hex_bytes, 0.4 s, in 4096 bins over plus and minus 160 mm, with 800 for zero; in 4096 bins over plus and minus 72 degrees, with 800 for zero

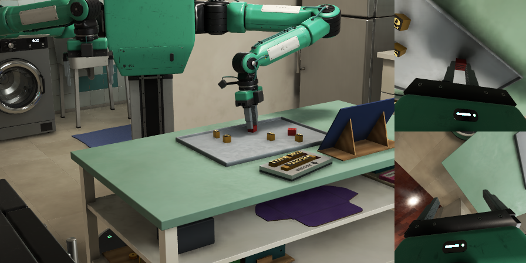R -319 350 1695, 0 100 0, 99 0 12, 110. L 173 560 1927, 10 99 -7, 56 0 83, 25. Base. Camera 1450, -1 29 96, 100 2 0

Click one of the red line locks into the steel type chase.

8008008008008008000007247AA69D7EC809799FFF800800800
